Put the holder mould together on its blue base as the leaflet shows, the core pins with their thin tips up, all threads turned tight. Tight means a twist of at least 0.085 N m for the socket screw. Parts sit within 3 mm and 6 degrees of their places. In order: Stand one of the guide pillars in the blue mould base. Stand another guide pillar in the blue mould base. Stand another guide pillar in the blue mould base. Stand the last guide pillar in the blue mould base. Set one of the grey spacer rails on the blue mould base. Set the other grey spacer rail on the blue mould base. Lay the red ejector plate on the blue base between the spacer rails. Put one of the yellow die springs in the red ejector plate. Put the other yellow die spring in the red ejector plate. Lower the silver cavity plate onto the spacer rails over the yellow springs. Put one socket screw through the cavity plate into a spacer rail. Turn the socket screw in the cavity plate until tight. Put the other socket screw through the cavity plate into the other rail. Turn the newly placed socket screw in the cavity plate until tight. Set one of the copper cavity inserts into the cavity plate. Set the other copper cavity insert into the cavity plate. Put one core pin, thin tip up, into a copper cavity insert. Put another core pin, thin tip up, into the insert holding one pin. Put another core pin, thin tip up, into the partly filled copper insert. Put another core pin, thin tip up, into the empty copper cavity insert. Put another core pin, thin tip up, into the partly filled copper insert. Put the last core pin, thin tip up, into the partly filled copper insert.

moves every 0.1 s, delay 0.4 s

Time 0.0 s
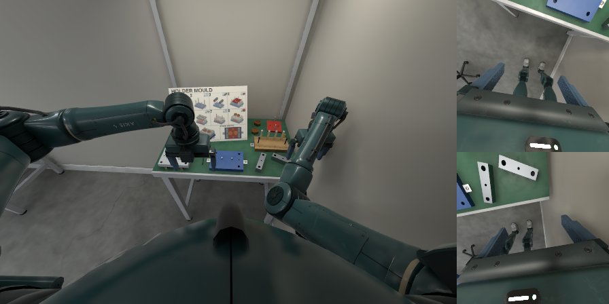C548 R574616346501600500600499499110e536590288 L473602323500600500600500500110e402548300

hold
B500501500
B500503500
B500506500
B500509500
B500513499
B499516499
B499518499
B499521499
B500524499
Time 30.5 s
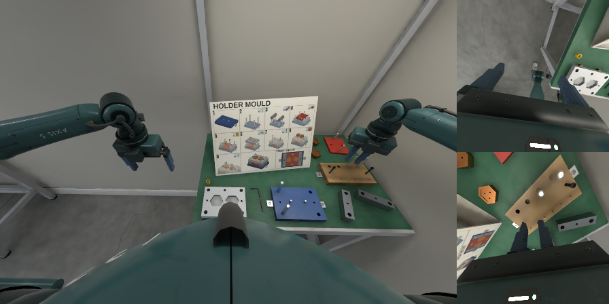C548 R620614342499600500586501448025e627548268 L439603323500600500600500500110e379545278

hold
hold
hold
R500501500
R500508500500500499500
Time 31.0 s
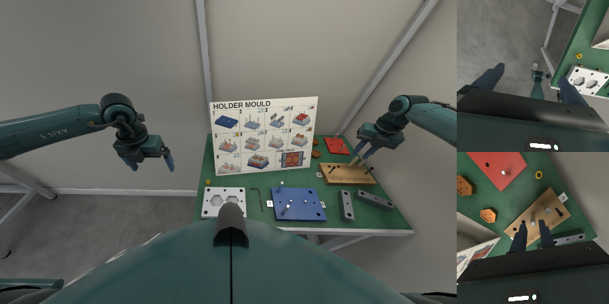C548 R630615348499600500586501448025e623549274 L439603323500600500600500499110e379545278

R500515500
R500518500
R500516500
R500510500
R500505500
R500501500
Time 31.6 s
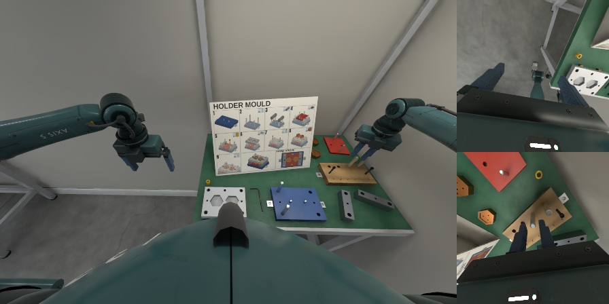C548 R630620348500600500586500448025e622551275 L439603322500600500600500499110e379545278

hold
R500499500501500499475
R500500500
R500500500500500500500
hold
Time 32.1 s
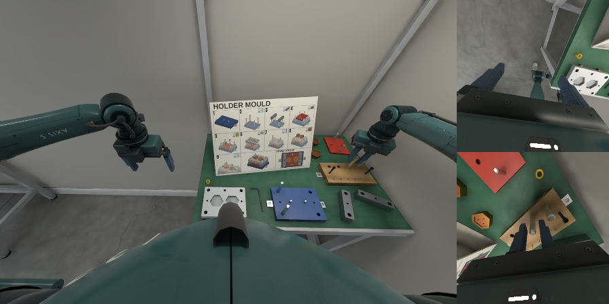C548 R630623348500600500586500448025e622553275 L439603323500600500600500499110e379545278

hold
hold
hold
hold
R500487500
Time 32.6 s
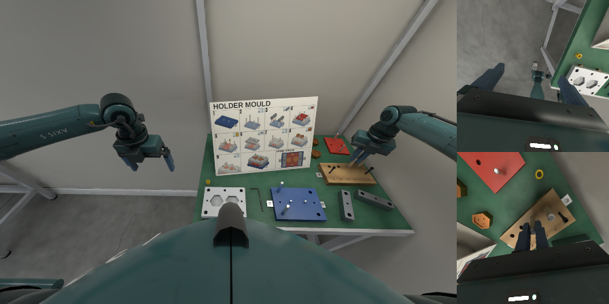C548 R630623348501600500586499448011e622552275 L439603322500600500600500500110e379545278

R498475499
R487469492
R474470485
R463475478
R456482474e511489481
R453490472
R452495472
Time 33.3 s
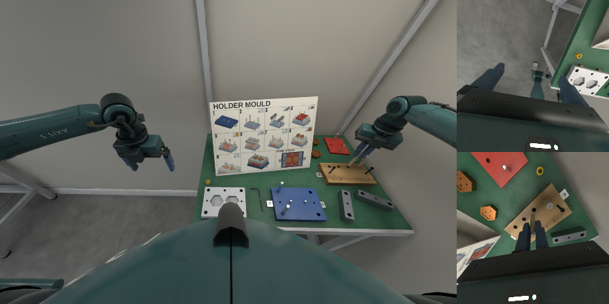C548 R625612345501600501586499448011e626548270 L439603322500600500600500500110e379545278

R451502472499500501500
R451508472
R452513472
R455516473
R464520479
